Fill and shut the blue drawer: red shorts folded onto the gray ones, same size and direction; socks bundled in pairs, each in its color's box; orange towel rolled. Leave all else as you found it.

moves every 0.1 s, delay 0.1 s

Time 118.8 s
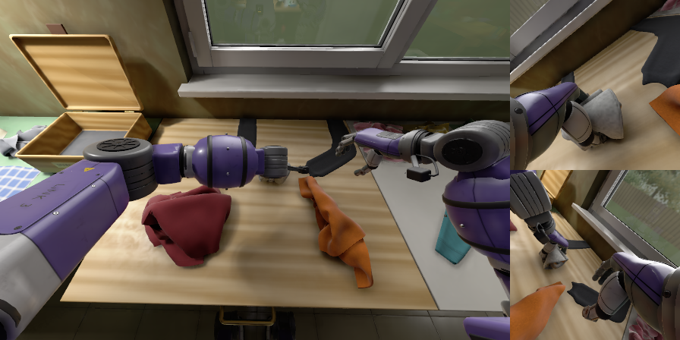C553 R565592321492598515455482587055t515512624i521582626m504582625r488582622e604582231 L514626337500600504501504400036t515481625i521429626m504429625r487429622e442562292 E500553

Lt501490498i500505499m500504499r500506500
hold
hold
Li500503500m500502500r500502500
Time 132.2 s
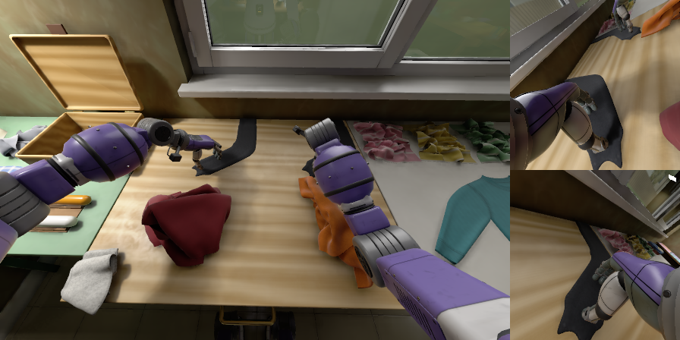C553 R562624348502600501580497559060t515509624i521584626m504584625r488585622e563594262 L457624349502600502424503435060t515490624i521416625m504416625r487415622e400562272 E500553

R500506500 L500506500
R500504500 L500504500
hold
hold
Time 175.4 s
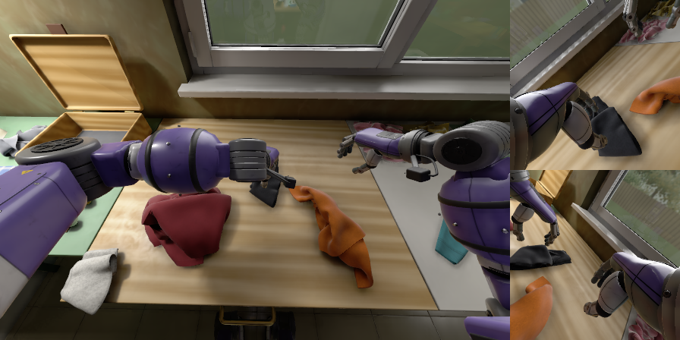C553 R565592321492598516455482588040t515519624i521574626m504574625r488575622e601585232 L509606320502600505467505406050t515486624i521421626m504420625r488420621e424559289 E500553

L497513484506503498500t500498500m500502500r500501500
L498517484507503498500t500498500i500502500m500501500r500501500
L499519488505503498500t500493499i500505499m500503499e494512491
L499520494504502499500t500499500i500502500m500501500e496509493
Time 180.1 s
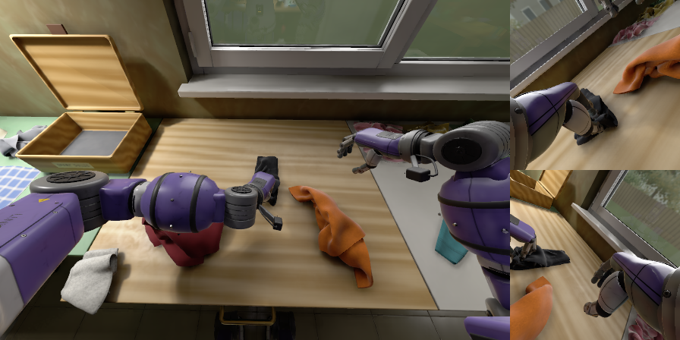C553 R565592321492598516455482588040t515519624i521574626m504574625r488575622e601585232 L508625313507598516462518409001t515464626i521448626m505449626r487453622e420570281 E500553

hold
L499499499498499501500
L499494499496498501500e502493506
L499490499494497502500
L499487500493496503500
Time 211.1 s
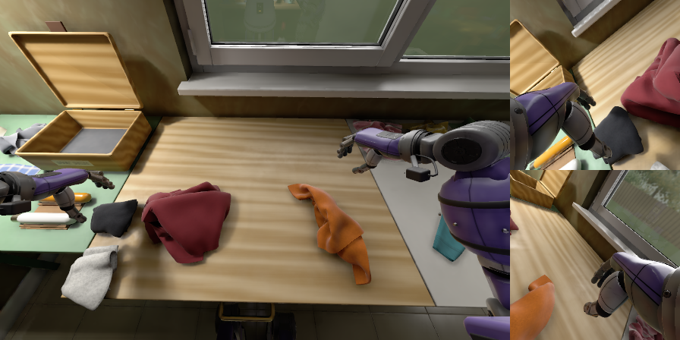C553 R565593321492599515455483588040t515519624i521574626m504574625r488575622e601585230 L394604298499600493490493401085t515503624i521403626m504403625r487403621e373523210 E500553

B453483500
B457485500
B469489500
B485494500
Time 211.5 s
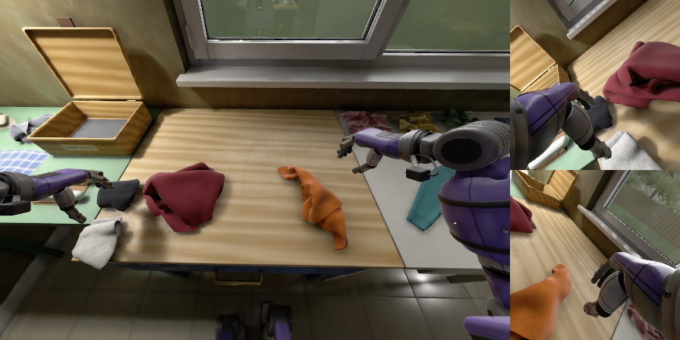C553 R565592321492598516455483588040t515519624i521574626m504574625r488575622e601585232 L393603298499600493490493401085t515503624i521403626m504403625r487403621e373523212 E500553

hold
hold
hold
L500499499
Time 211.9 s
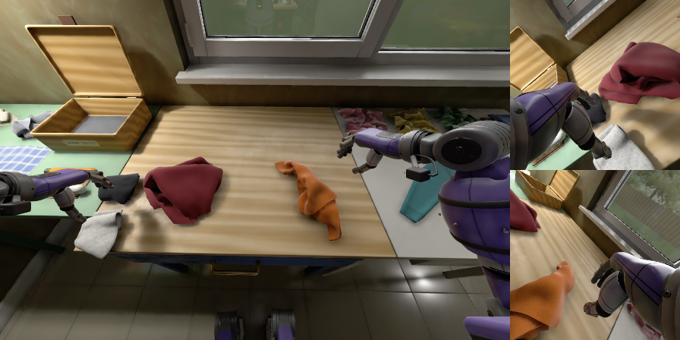C553 R565593321492598515455483588040t515519624i521574626m504574625r488575622e601585232 L394604298499600493490493401085t515503624i521403626m504403625r487403621e373523211 E500553

hold
hold
hold
hold
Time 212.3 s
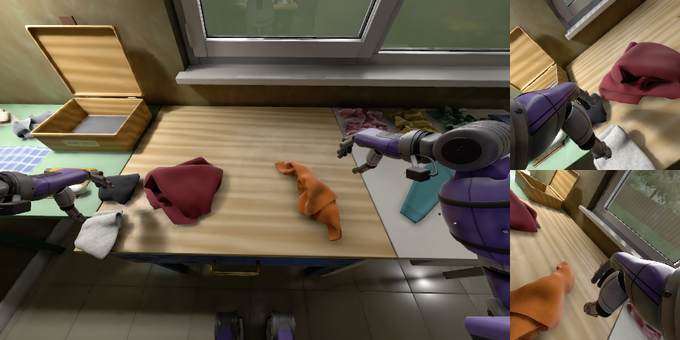C553 R565592321492598515455483588040t515519624i521574626m504574625r488575622e601585232 L393603298499600493490493401085t515503624i521403626m504403625r487403621e373523212 E500553

L503488507501502500500t500499500m500501500r500502500
L506476516502504500500t500493500i500505500m500507500r500508500
L510467523503505499500t500488500i500510500m500512500r500513500
L514464526503506499500t500489500i500510499m500512500r500513500
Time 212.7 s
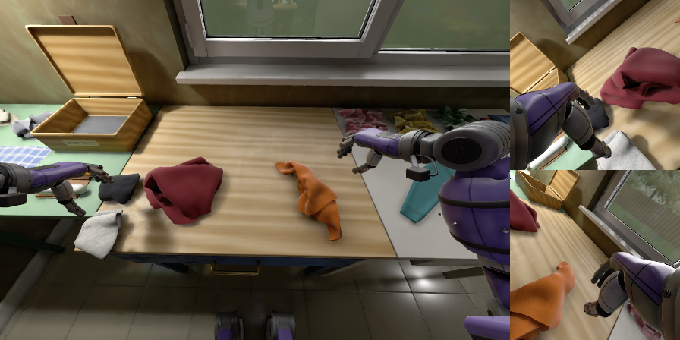C553 R565592321492598515455483588040t515519624i521574626m504574625r488575622e601585232 L395598302499600495487495401080t515500625i521405626m504406625r487406621e373524213 E500553

L518471527503507499500t500489500i500509499m500512500r500513500
L520484524503508500500t500490500i500511500m500512500r500510500
L524493523502509500500t500490500i500512500m500505500r500505500
L529498523502511499500t500498500i500505500m500504500r500503500
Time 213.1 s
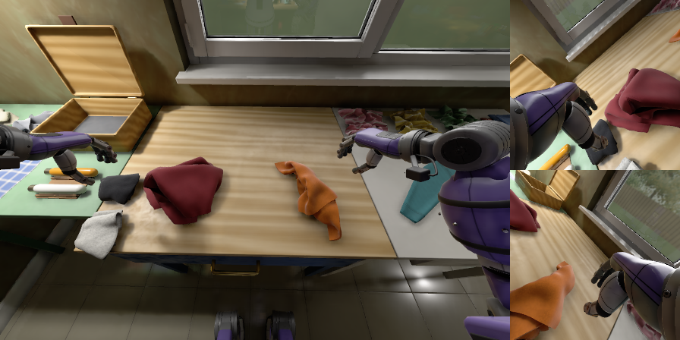C553 R565592321492598515455483588040t515519624i521574626m504574625r488575622e601585232 L402587313500600499477499403051t515486625i521418625m504422625r487423621e372527220 E500553

L535500523501511499500t500497500i500504500m500502500
L539500523501511500500
L543500522501511500500t501491498i500506499m500503499
L547501521501512500500t500498500i500501500m500501500
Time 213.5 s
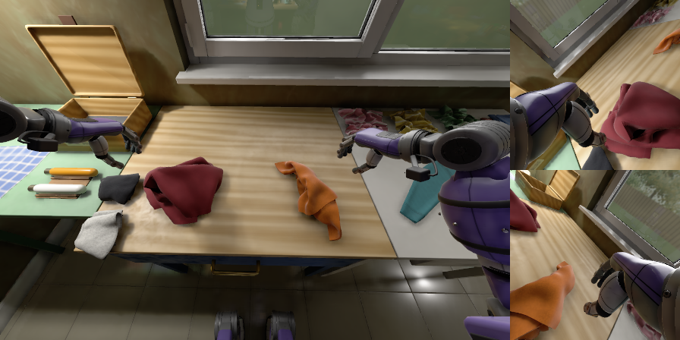C553 R565592321492598515455483588040t515519624i521574626m504574625r488575622e601585232 L417586323500600501461501408040t515481625i521426625m504426625r487426621e373533234 E500553

L548500520501512499500t500501500i500499500e512511539
L548500519501511499500
L550499518501511500500
L549501515501511500500
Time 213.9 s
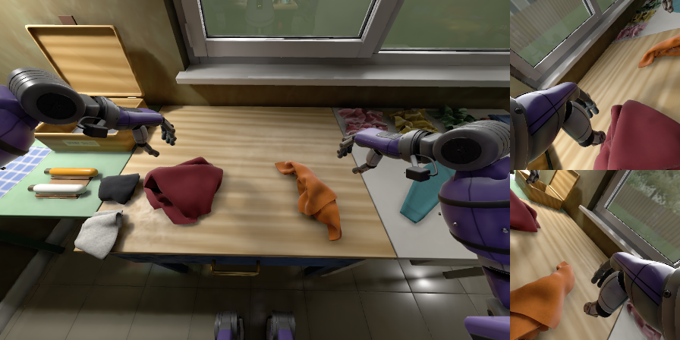C553 R565592321492598515455483588040t515519624i521574626m504574625r488575622e601585232 L438586332502600502445502416037t515479624i521427625m504427625r487426621e379538252 E500553

L547500513501511499500
L544500511501511499500
L546502510501511500500e524505531
L547505509500510500500e527505531
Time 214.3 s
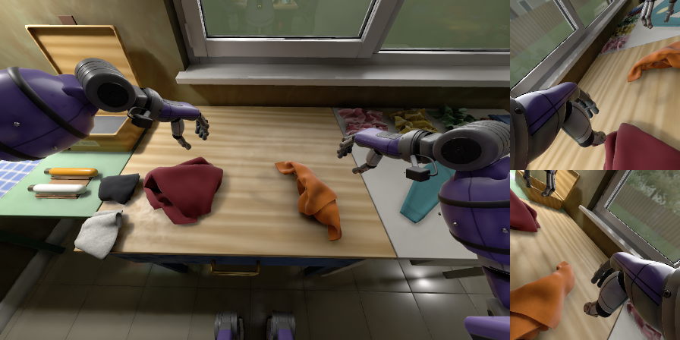C553 R565592321492599515455483588040t515519624i521574626m504574625r488575622e601585232 L459586338502600502432503427037t515479624i521427625m504427625r487426621e388543267 E500553

L549507509500509500500e530507530
L550511509500509500500e533509529
L551513509501509499500e536510527
L551515508501510499500e537510524
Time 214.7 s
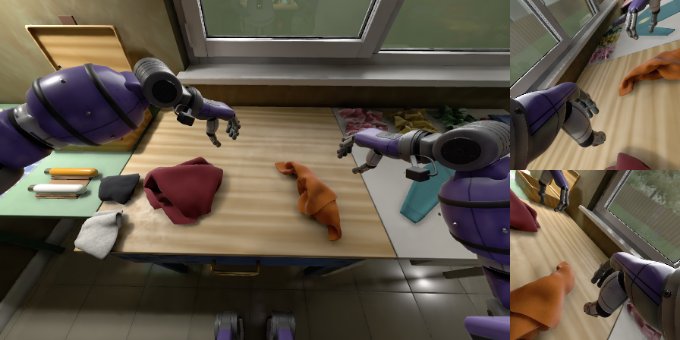C553 R565593321492599515455483588040t515519624i521574626m504574625r488575622e601585232 L480589341502600502422503438037t515479624i521427625m504427625r487426621e402546281 E500553

L549517507501510500500
L547520506500509500500
L543522505500509500500
L540523505501510499500
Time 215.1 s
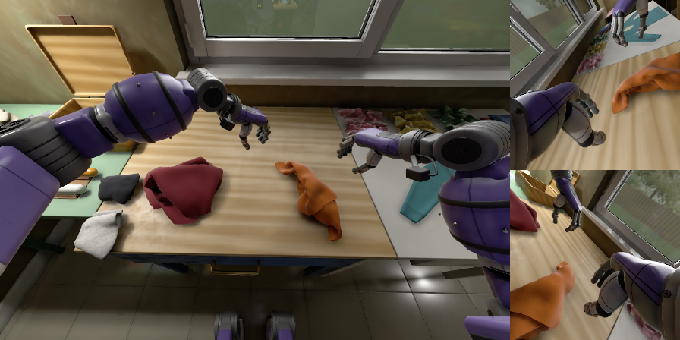C553 R565592321492599515455483588040t515519624i521574626m504574625r488575622e601585232 L502597345502600501414503450037t515479624i521427625m504427625r487426621e419550290 E500553

L535524504501510499500
L528526503501509500500
L522531502501507500500
L517536501500506500500
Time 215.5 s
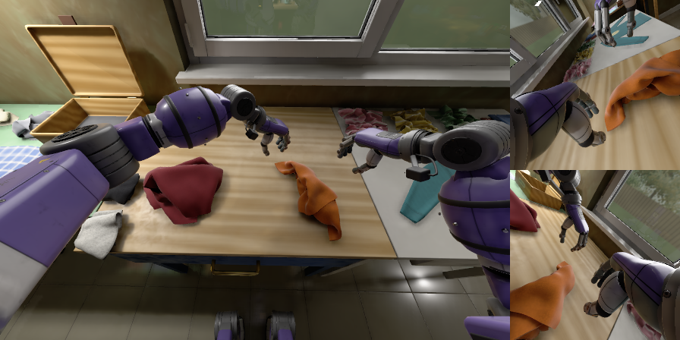C553 R565592321492599515455483588040t515519624i521574626m504574625r488575622e601585232 L517607346503600501407503463037t515479624i521427625m504427625r487426621e434556293 E500553

L511533501500504500500e519512498
L506526500501503500500
L502515500
hold
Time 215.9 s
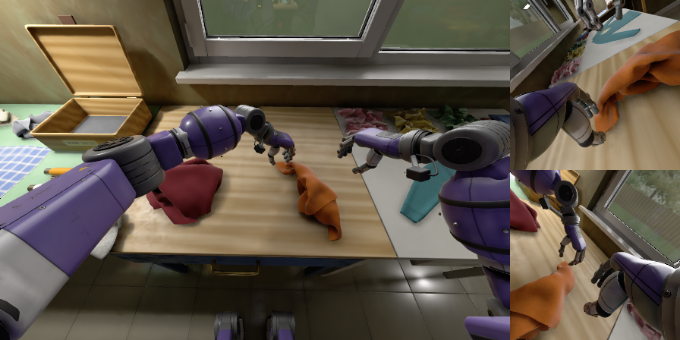C553 R565592321492598515455483588040t515519624i521574626m504574625r488575622e601585232 L523621346503600501405503470037t515479624i521427625m504427625r487426621e443562292 E500553

hold
hold
L500504500
L500509499
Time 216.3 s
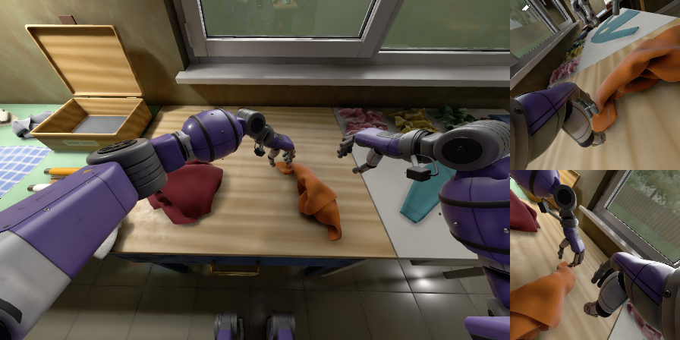C553 R565592321492598515455483588040t515519624i521574626m504574625r488575622e601585232 L523622346503600501405503470037t515479624i521427625m504427625r487426621e444562292 E500553

L500511498
L499510498
hold
L499504499m500499500
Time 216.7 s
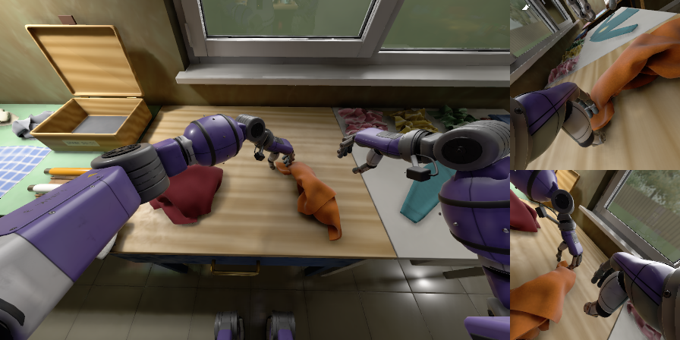C553 R565592321492598515455483588040t515519624i521574626m504574625r488575622e601585232 L523626346503600502405504470037t515479624i521427625m504427625r487426621e445564291 E500553

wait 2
Lt500498500i500501500m500502500r500502500
Lt500496500i500504500m500505500r500504500
Lt500496500r500504500
Lt500496500m500505500r500504500
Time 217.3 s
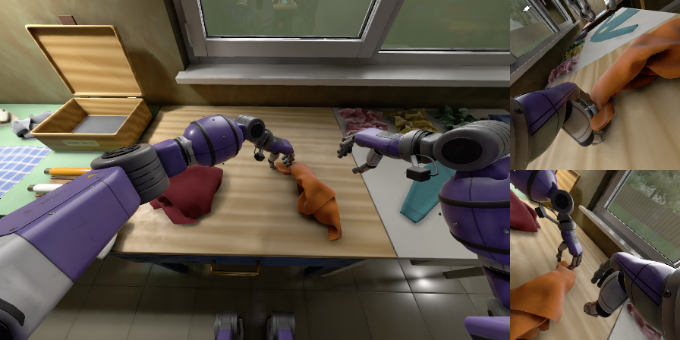C553 R565592321492598515455483588040t515519624i521574626m504574625r488575622e601585232 L523626346504600502405504470033t515477624i521428625m504430625r487429621e444565291 E500553

Lt500497500i500504500m500505500r500504500
Lt500497500m500505500r500504500
Lt500497500i500504500m500505500r500504500
Lt500496500i500504500m500505500r500504500
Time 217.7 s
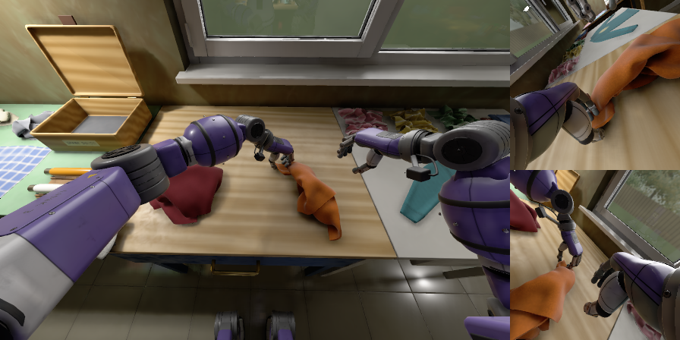C553 R565592321492598515455483588040t515519624i521574626m504574625r488575622e601585232 L523626346504600502405504470025t515473624i521431625m504436625r487434621e444565291 E500553

Lt500496500i500504500m500505500r500504500
Lt500496500i500504500m500505500r500504500
Lt500496500i500505500m500505500r500504500
Lt500496500i500505500m500505500r500504500
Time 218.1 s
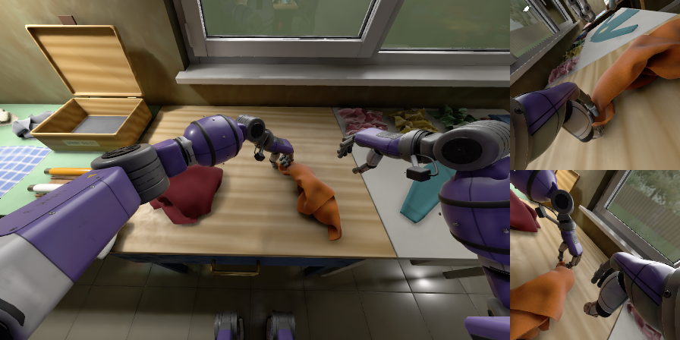C553 R565592321492598515455483588040t515519624i521574626m504574625r488575622e601585232 L523626346504600502405504470016t516468624i521434625m504442625r487439621e444565291 E500553

Lt499496500i500505500m500505500r500504500
Lt499496500i500506500m500505500r500505500
Lt500495500i500507500m500505500r500505500
Lt500494500i500507500m500506500r500505500
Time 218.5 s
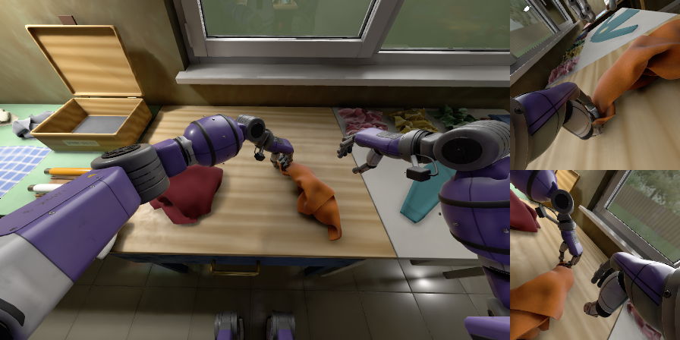C553 R565592321492598515455483588040t515519624i521574626m504574625r488575622e601585232 L523626346504600502405504470008t515465625i521438626m504447626r487445621e444565291 E500553

Lt500493499i500502499m500506499r500505500
Lt501492499m500503499r500505500
Lt501488497i500509498m500505498r501504500
Lt502480493i499514496m501507496
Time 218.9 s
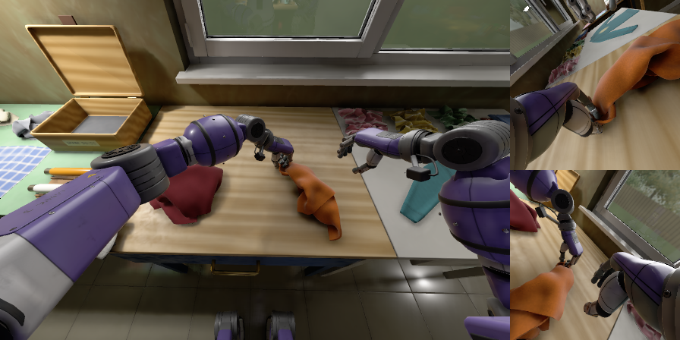C553 R565592321492598515455483588040t515519624i521574626m504574625r488575622e601585232 L523626346504600502405504470005t514464626i521440626m504448627r487451622e444565291 E500553

Lt503474489i499517494m501509495r500501500
Li499513495m501510495
hold
hold
L498495499499499500500
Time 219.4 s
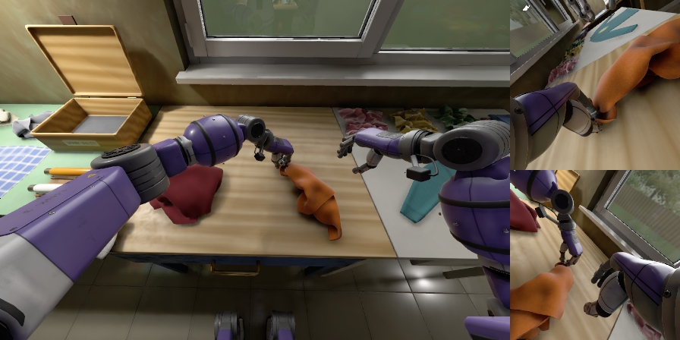C553 R565592321492598515455483588040t515519624i521574626m504574625r488575622e601585232 L523626346503600502405504470000t515461625i521447625m503449626r487453622e444565291 E500553

L497485498500499499500
L498474498501498498500
L498467496501497497500
L498465496500498497500e483485503
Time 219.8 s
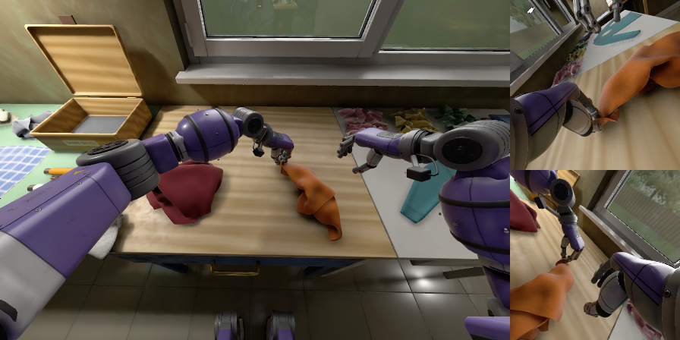C553 R565592321492598515455483588040t515519624i521574626m504574625r488575622e601585232 L522618345505600503406506468000t515460624i521447625m503451626r487453622e440562292 E500553

L497465497500498497500e484484503
L496465497501497496500e483486501
L495465496502496495500
L494466496503496494500
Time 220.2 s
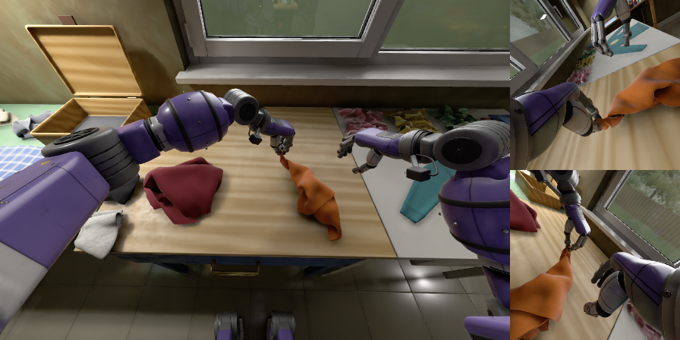C553 R565592321492598515455483588040t515519624i521574626m504574625r488575622e601585232 L521603343511599505407512464000t515460624i521447625m503451626r487453622e433557293 E500553

L493466495503496494500
L493467496502497495500
L492466497502497494500
L491466496502496494500
